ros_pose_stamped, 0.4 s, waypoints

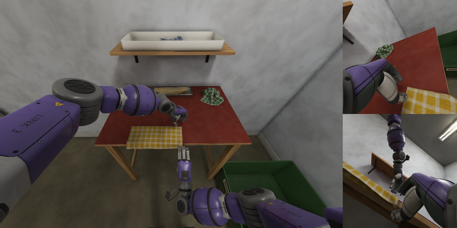R 384 -51 -12, 95 -1 -31, 31 0 95, 54, tips 15 12 124, 21 80 125, 4 81 125, -12 81 121. L 543 -50 60, 0 0 -100, -62 78 0, 35, tips 15 -22 124, 21 -71 125, 4 -71 125, -13 -72 121. Base. Head 0 46. Camera 103 0 582, 70 0 -72, 0 -100 0
right_pose: {position: {x: 0.3839, y: -0.0508, z: -0.0121}, orientation: {x: 0.576, y: 0.570, z: 0.413, w: 0.415}}
right_gripper: {position: 0.0535}
right_thumb: {thumb_x: 0.0153, thumb_y: 0.0122, thumb_z: 0.1241}
right_index: {index_x: 0.0211, index_y: 0.0805, index_z: 0.1253}
right_middle: {middle_x: 0.0038, middle_y: 0.0809, middle_z: 0.1252}
right_ring: {ring_x: -0.0124, ring_y: 0.0809, ring_z: 0.1215}
left_pose: {position: {x: 0.5427, y: -0.0505, z: 0.0602}, orientation: {x: -0.328, y: 0.945, z: -0.001, w: 0.001}}
left_gripper: {position: 0.0346}
left_thumb: {thumb_x: 0.0152, thumb_y: -0.0218, thumb_z: 0.1241}
left_index: {index_x: 0.0206, index_y: -0.0713, index_z: 0.1254}
left_middle: {middle_x: 0.0041, middle_y: -0.0715, middle_z: 0.1253}
left_ring: {ring_x: -0.0127, ring_y: -0.0717, ring_z: 0.1212}
base: {forward: 0.0000, left: 0.0000, turn_left: 0.000}
head: {pan: -0.001, tilt: 0.799}

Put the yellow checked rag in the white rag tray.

right_pose: {position: {x: 0.4309, y: -0.0461, z: -0.0091}, orientation: {x: 0.576, y: 0.570, z: 0.413, w: 0.416}}
right_gripper: {position: 0.0537}
right_thumb: {thumb_x: 0.0152, thumb_y: 0.0123, thumb_z: 0.1241}
right_index: {index_x: 0.0211, index_y: 0.0804, index_z: 0.1253}
right_middle: {middle_x: 0.0044, middle_y: 0.0805, middle_z: 0.1251}
right_ring: {ring_x: -0.0124, ring_y: 0.0810, ring_z: 0.1214}
left_pose: {position: {x: 0.5436, y: -0.0527, z: 0.0327}, orientation: {x: -0.324, y: 0.946, z: 0.009, w: -0.001}}
left_gripper: {position: 0.0351}
left_thumb: {thumb_x: 0.0152, thumb_y: -0.0219, thumb_z: 0.1241}
left_middle: {middle_x: 0.0036, middle_y: -0.0709, middle_z: 0.1255}
left_ring: {ring_x: -0.0126, ring_y: -0.0713, ring_z: 0.1216}
base: {forward: 0.0001, left: 0.0000, turn_left: 0.000}
